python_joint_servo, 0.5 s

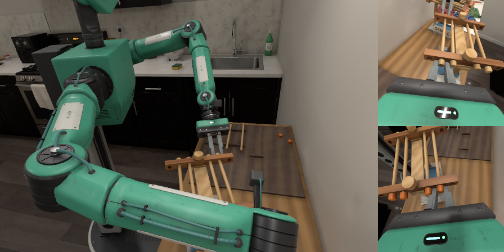R joints 87 78 -96 64 136 -97 70, 516 -604 1032, -5 70 -71, 100 8 0, 17. L joints 105 -12 -122 86 5 -1 -74, 495 -347 1032, 6 -85 -53, -100 -7 0, 17. Torso joints 683. Base. Camera 427 -956 1504, -3 86 -51, 100 -2 -8
right.servo_j([1.517, 1.359, -1.674, 1.111, 2.367, -1.692, 1.228])
right.gripper.move(0.017)
left.servo_j([1.836, -0.212, -2.121, 1.495, 0.090, -0.025, -1.291])
left.gripper.move(0.017)
torso.move(0.683)
base.move(0.000, 0.000, 0.000)

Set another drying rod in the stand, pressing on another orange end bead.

right.servo_j([1.516, 1.369, -1.670, 1.145, 2.368, -1.676, 1.246])
right.gripper.move(0.000)
left.servo_j([1.842, -0.238, -2.127, 1.466, 0.098, -0.012, -1.279])
left.gripper.move(0.000)
